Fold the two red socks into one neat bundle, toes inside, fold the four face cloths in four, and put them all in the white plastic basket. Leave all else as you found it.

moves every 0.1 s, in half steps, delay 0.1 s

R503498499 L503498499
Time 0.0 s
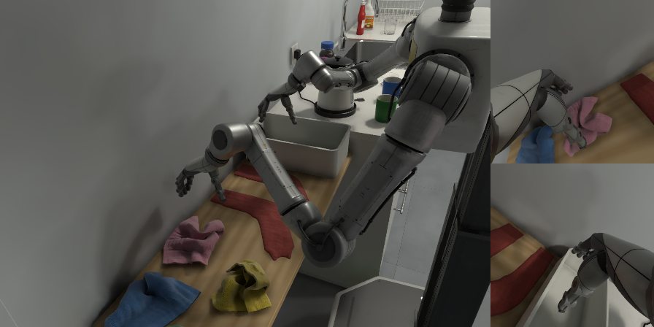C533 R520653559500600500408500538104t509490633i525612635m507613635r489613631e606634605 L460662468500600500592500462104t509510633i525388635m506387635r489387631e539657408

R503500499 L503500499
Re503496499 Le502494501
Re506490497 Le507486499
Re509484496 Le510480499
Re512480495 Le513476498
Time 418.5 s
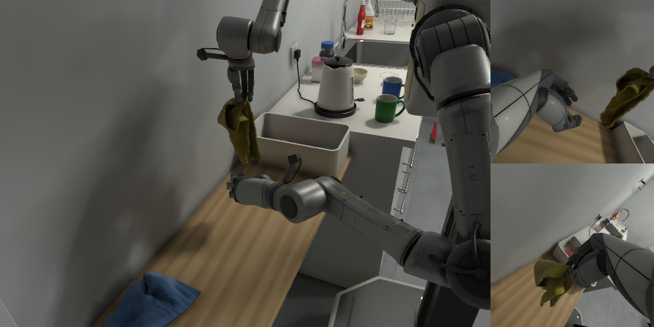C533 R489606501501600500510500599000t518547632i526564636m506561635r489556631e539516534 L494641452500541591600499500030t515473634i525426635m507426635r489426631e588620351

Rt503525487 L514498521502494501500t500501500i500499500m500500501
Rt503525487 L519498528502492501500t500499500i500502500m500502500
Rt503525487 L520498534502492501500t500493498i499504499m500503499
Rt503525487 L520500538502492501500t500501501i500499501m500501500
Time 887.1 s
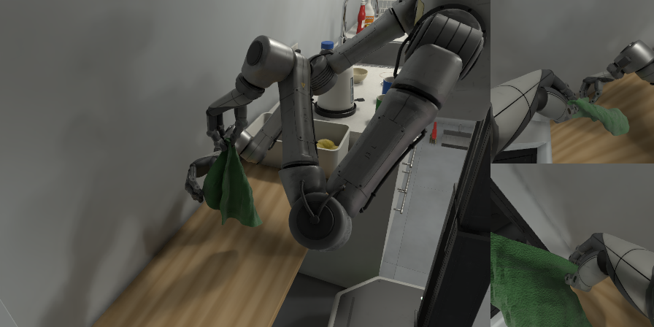C533 R465650452513534407402488482016t516535633i525567635m506568635r489567631e553607545 L484611447499599489592496462000t519450631i524435636m506439635r489444631e528618381

Rt500499501i500499500m500499500r500501500 Lt502477488
Rt500503500i500499500m500499500r500499500 Lt502477488
Rt499494502i501504501m500501501r500502500 Lt502477488
Rt500500501i500499501m500497501r500498500 Lt502477488
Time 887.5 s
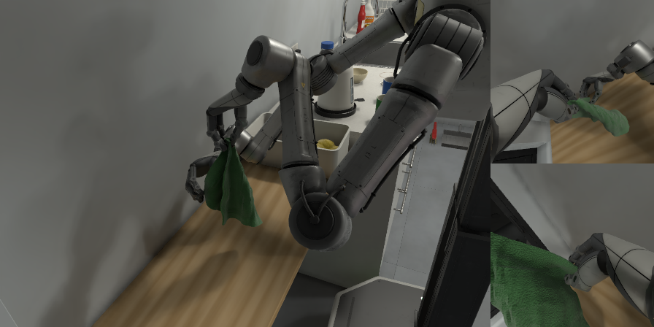C533 R465650452513534407402488482013t516537633i525566635m506567635r489566631e553607545 L484611447499599489592496462000t519450631i524435636m506439635r489444631e528618381

Rt500502500i500499500m500499500r500497500 Lt502477488
Rt500500501i500501500r500499500 Lt502477488
Rt500501500i500499500m500499500 Lt502477488
Rt500505498i500497499m500497499r500498500 Lt502477488
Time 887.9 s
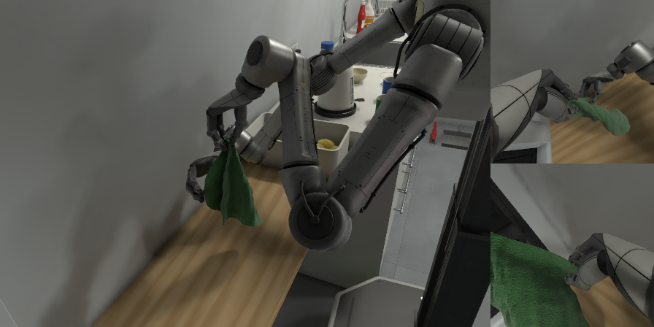C533 R465650452513534407402488482013t516537635i525567635m506565635r489564631e553607545 L484611447499599489592496462000t519450631i524435636m506439635r489444631e528618381

Rt500501500i500501500m500499500r500499500 Lt502477488
Rt500502500i500499500m500497500r500497500 Lt502477488
Ri500498501 Lt502477488
Rm500497500 Lt502477488
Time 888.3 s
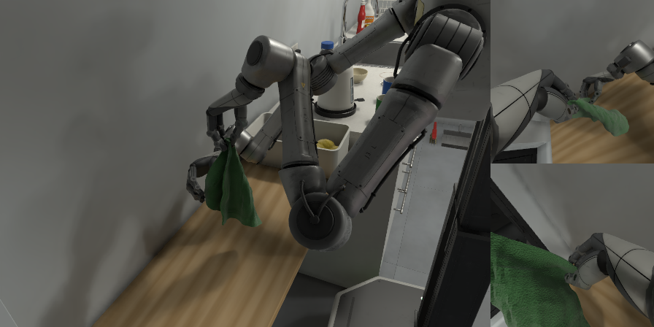C533 R465650452513534407402488482008t517539634i525565635m506562635r489562631e553607545 L484611447499599489592496462000t519450631i524435636m506439635r489444631e528618381

Rm500499500 Lt502477488
Rt501512496i499494497m500496498r500496500 Lt502477488
Rt502522491i498489495m500494497 Lt502477488
Rt503529487i498486494m500492496 Lt502477488
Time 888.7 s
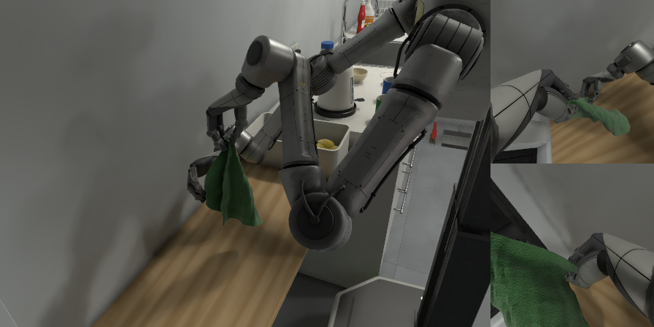C533 R465650452513534407402488482000t518544633i524560634m507559634r489559631e553607545 L484611447499599489592496462000t519450631i524435636m506439635r489444631e528618381

Rt503527487i498486494m499492497 Lt502477488
Rt503527487 Lt502477488
Rt503527486i497485493m499491496r500499500 Lt502477488
Rt503527486 Lt502477488
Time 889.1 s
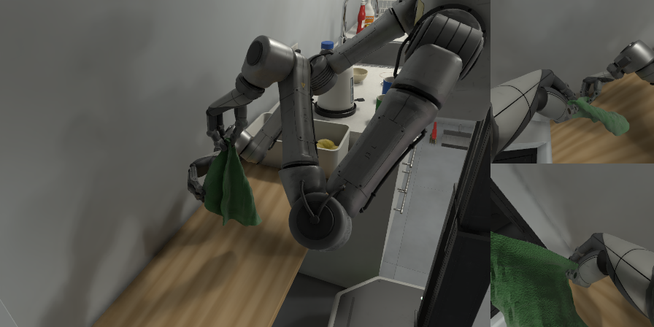C533 R465650452513534407402488482000t518547632i524561634m506559634r489557631e553607545 L484611447499599489592496462000t519450631i524435636m506439635r489444631e528618381

Rt503527486i498484493r500499500 Lt502477488
Rt503526486 Lt502477488
Rt503526486 Lt502477488
Rt503526487 Lt502477488
